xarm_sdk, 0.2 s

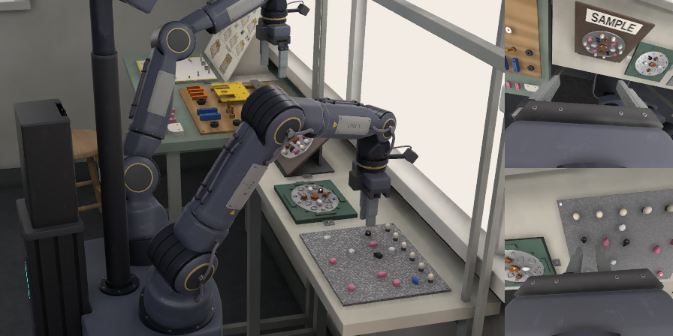R 509 -151 52, 0 0 -100, -13 -99 -1, 24. L 491 351 259, 0 0 -100, 0 -100 0, 110. Base. Camera -297 -1476 857, 34 85 -41, 93 -37 1
right.set_servo_cartesian([509.2, -151.2, 52.3, -179.7, -0.1, -7.3])
right.set_gripper_position(188)
left.set_servo_cartesian([491.1, 350.7, 259.2, 179.9, 0.1, 0.0])
left.set_gripper_position(850)
base.move(0.0, 0.0, 0.0)

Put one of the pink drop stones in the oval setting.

right.set_servo_cartesian([508.4, -183.4, 42.0, -180.1, -0.1, -13.3])
left.set_servo_cartesian([491.2, 350.8, 259.1, 180.0, 0.1, 0.0])
base.move(0.1, 0.0, 0.0)
